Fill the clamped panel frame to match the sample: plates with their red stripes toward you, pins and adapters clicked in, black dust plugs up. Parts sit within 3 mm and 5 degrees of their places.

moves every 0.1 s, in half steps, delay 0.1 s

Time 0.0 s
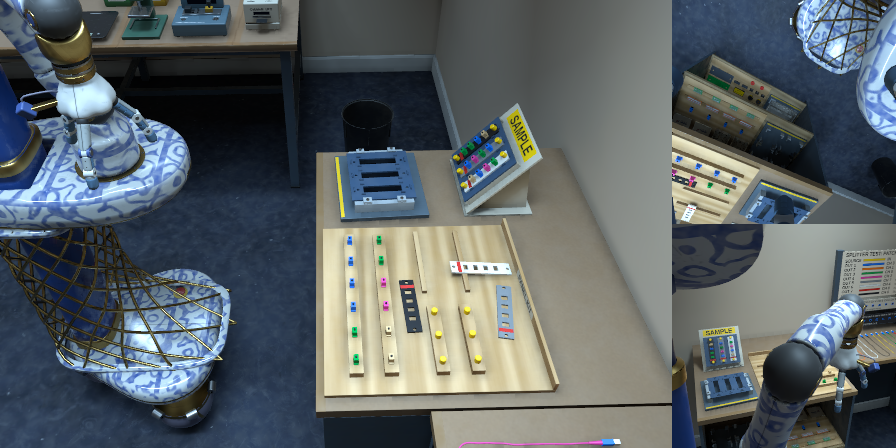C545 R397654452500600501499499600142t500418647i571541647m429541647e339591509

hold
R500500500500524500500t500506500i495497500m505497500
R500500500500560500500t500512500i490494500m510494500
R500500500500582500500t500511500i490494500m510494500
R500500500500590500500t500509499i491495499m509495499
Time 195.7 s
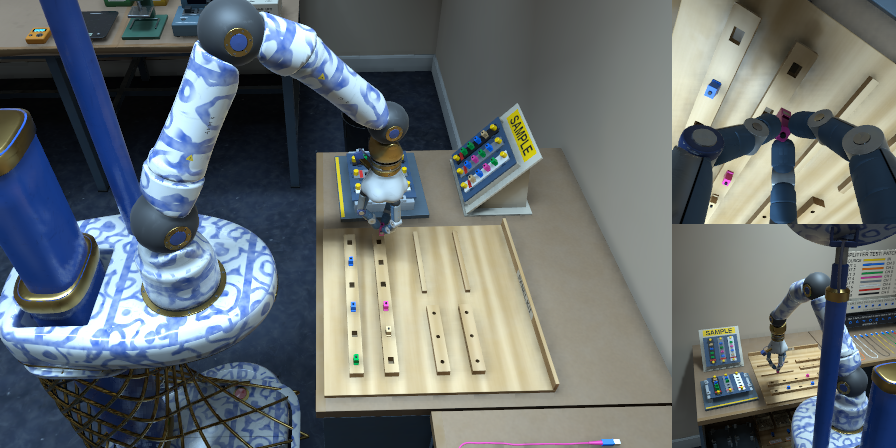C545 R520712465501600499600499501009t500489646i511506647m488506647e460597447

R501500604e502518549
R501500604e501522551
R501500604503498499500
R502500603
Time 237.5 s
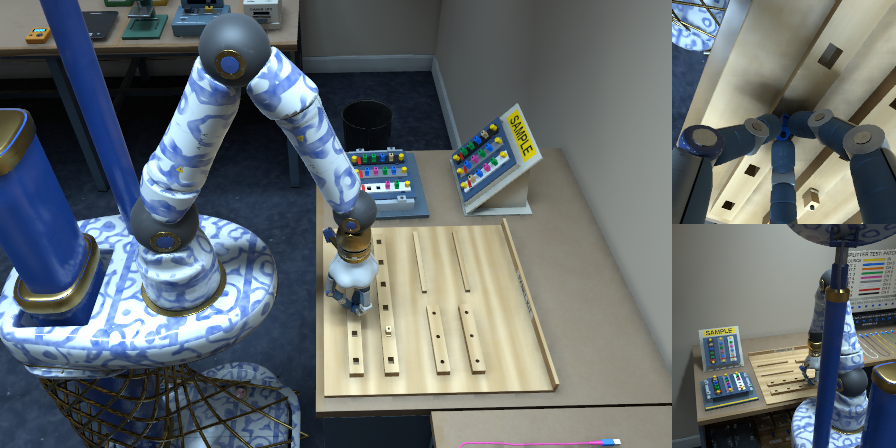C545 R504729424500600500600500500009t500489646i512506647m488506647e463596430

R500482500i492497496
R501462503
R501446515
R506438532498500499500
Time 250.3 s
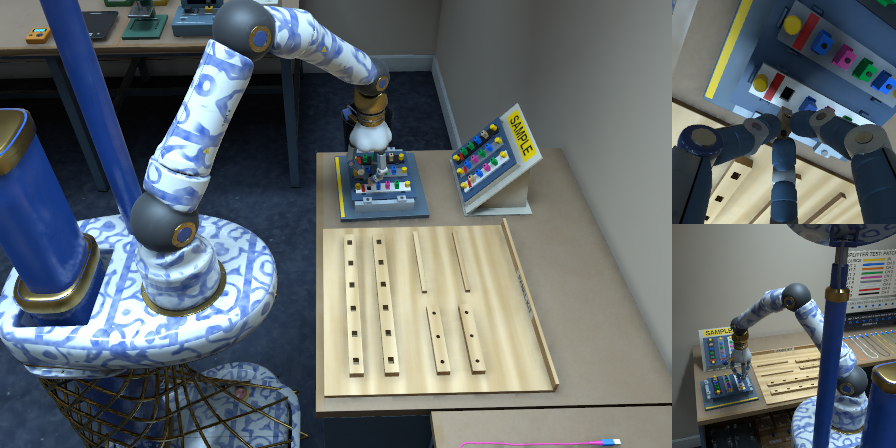C545 R516716506503600499600497504009t500489646i512506647m489506647e462607465

R500518506
R500512500
hold
hold
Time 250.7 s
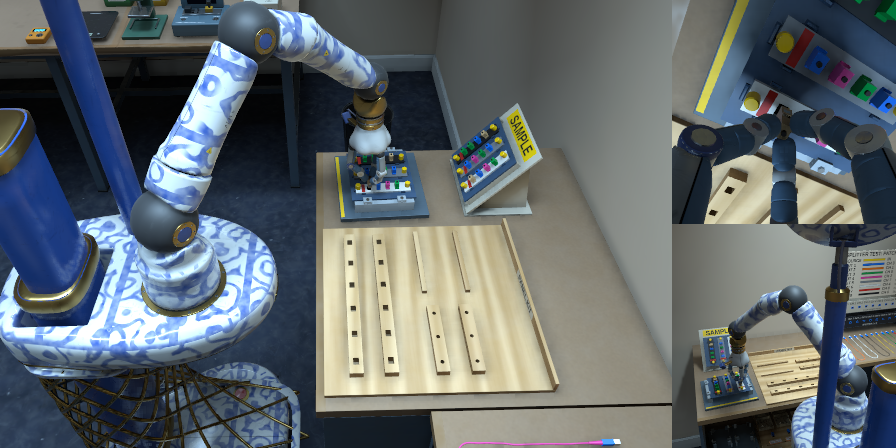C545 R516719507503600500600497504009t500489646i512506647m489506647e463608466

Ri491497496m508495496
hold
R499500497501506503500
R499500497501510504500
R500500500501508504500
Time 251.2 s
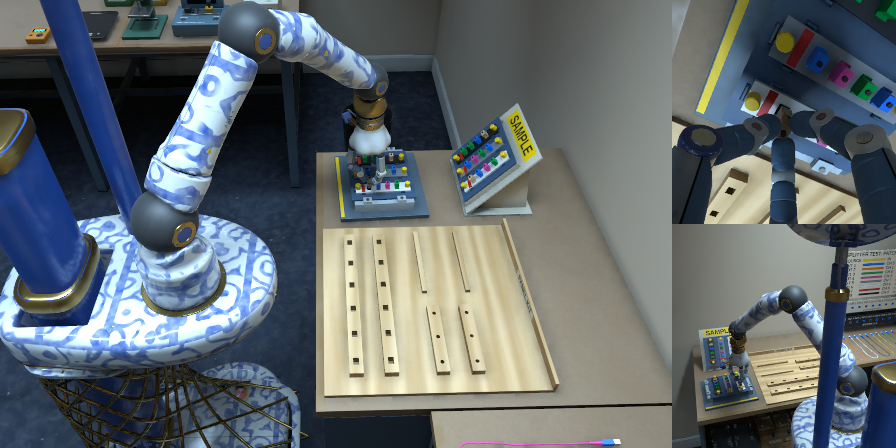C545 R516719507502600500600498502009t500489646i512507647m489506647e463608466

R500502500
R501504498
R501504498
R500504500
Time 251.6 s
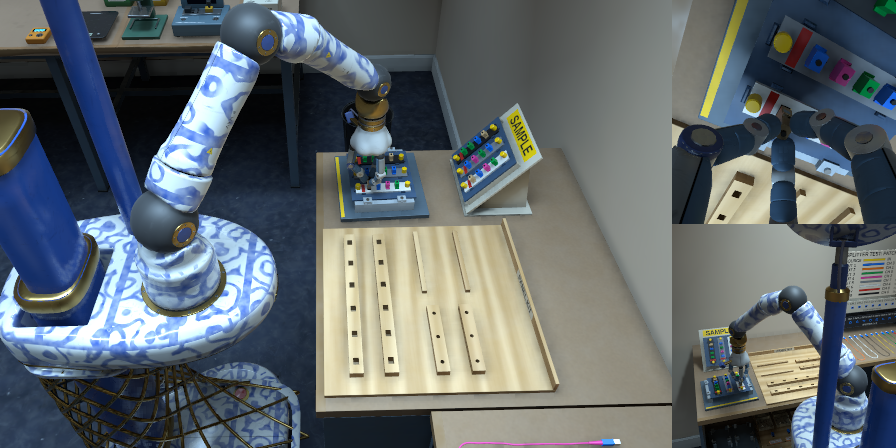C545 R516719507500600500600500498009t500489646i512507647m489506647e464609466

R500506500
hold
Rm509496495
hold
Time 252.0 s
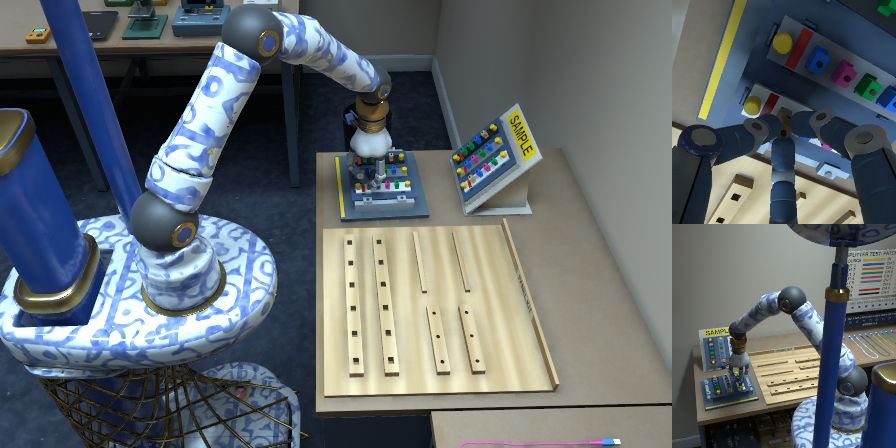C545 R516720507500600500600500498009t500489646i512507647m489506647e464609467

hold
R500504500t500508496i486495493m513494493
R498510499t500513493i481491489m519491488
R498510499i480491489m520490488
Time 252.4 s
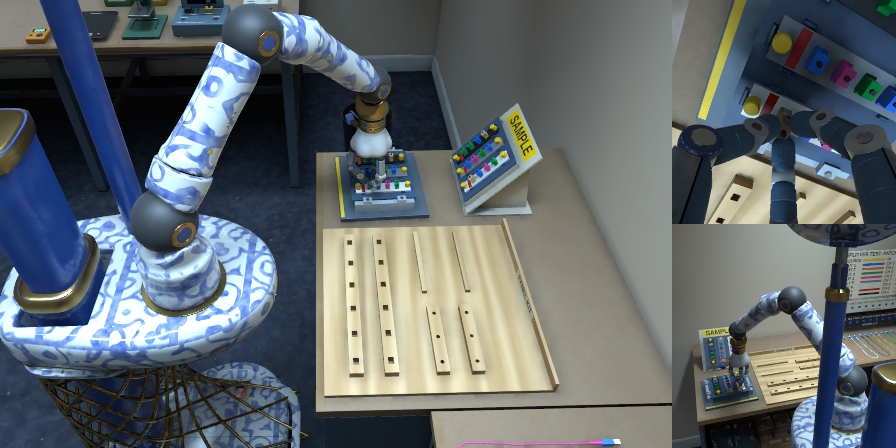C545 R516720507500600500600500498009t500489646i512507647m489506647e464609467

R500510500
R500510500i480491488
R500512500
R500514500m519491488
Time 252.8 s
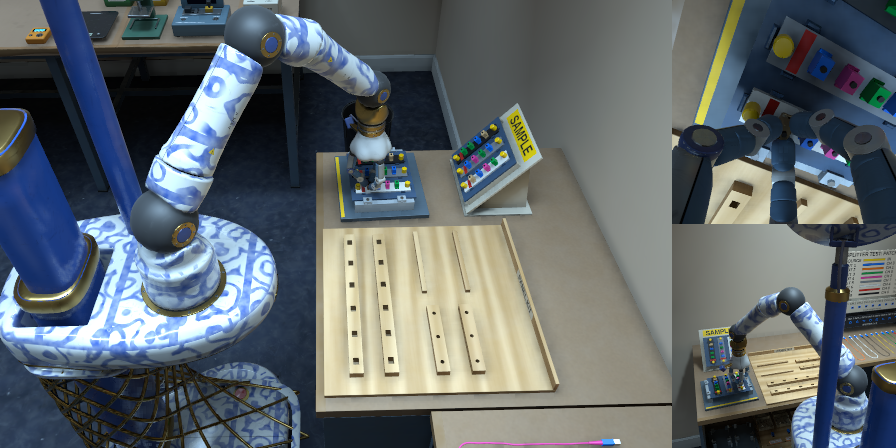C545 R516723507500600500600500498008t500490646i512507647m490505647e465610467

R500516500
hold
hold
R500502500t500511494i482491489m519492489
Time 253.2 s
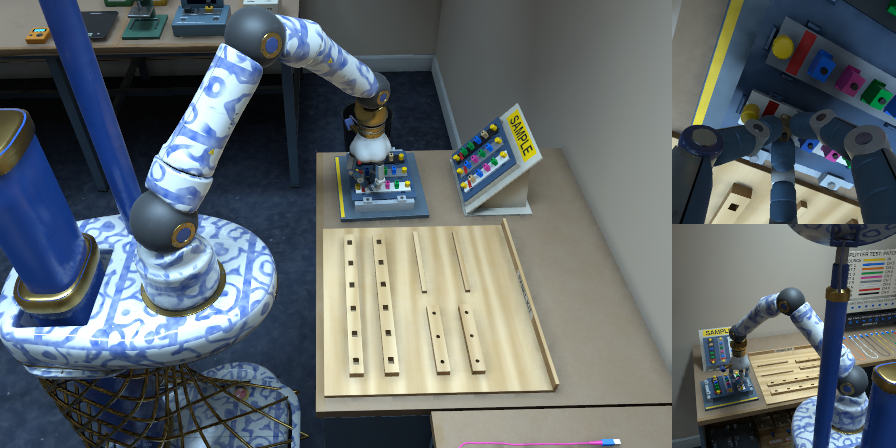C545 R516723507501600500600499498007t500490645i511507646m490505646e465610468

R500494500t500510495i483491490m518493490
R500494500
R501494498t500510495i483492491m517493491
Rt500509495i484493491
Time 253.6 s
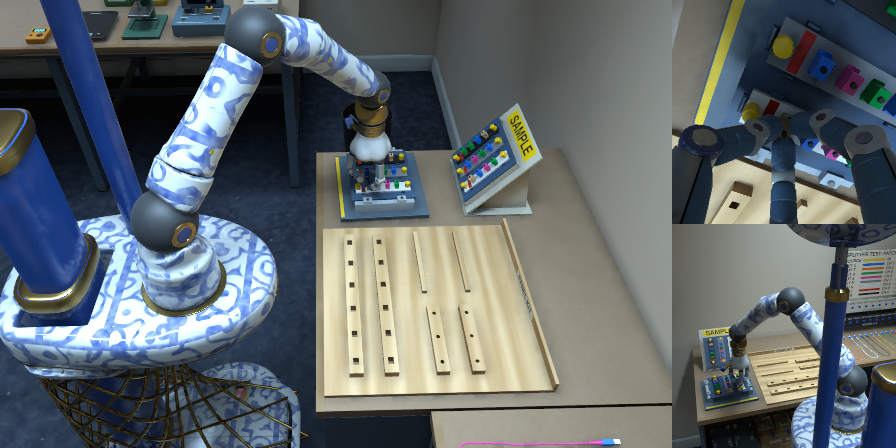C545 R516723507500600500600500498008t500490646i512507647m490506647e465610467

R500496500i484493492m516494492
Rt500501500i503502500m496502500
Rt500501500i504502500
Rt500501500m496502500
Rt500501499i504502499m496502499
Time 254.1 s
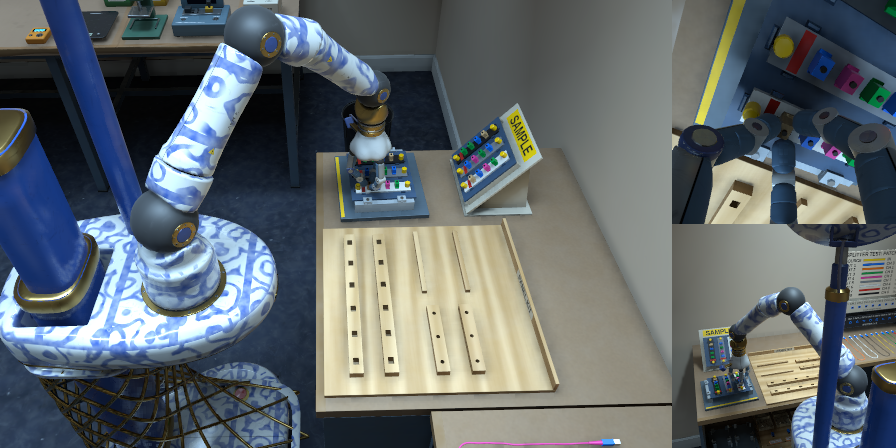C545 R516722507500600500600500498013t500489646i515508647m487507647e465610467

Ri504502499m496502499
Ri505503500m496503500
Ri505503501m494504501
hold
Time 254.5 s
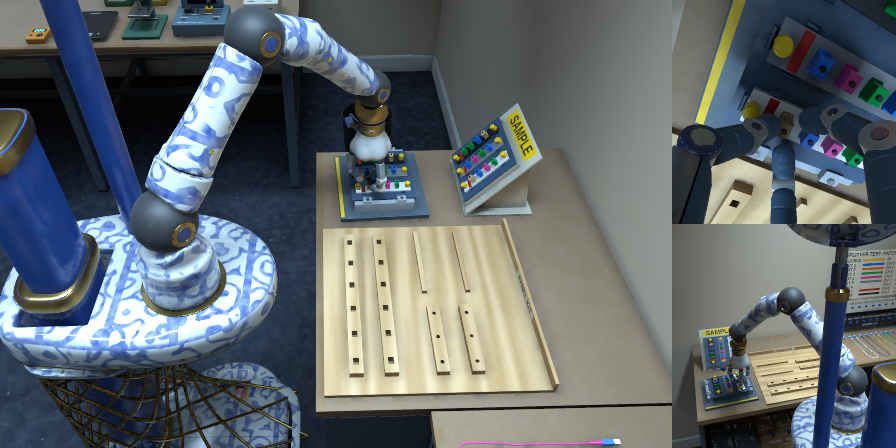C545 R516722507500600500600500498021t500489646i520511646m482510647e465610467

hold
hold
R500496500
R500490500
R501484498
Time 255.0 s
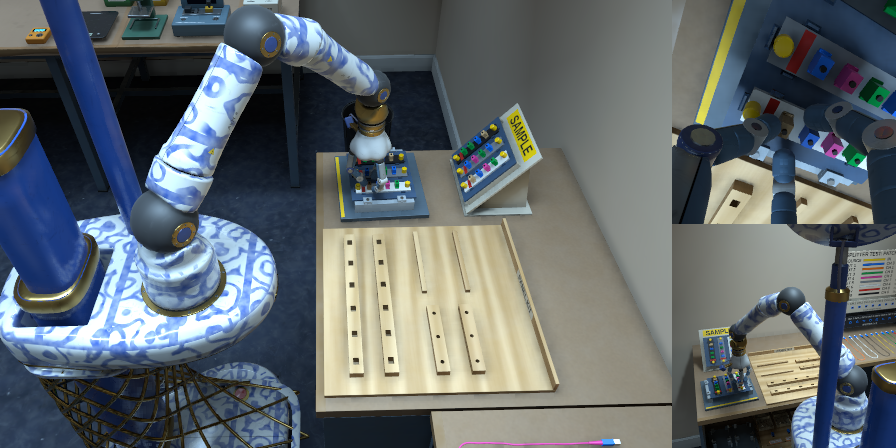C545 R516722507500600500600500498025t500489646i522512647m478512647e464610467

R501482498
R500488500i501501500m499500500
hold
Rm499501499
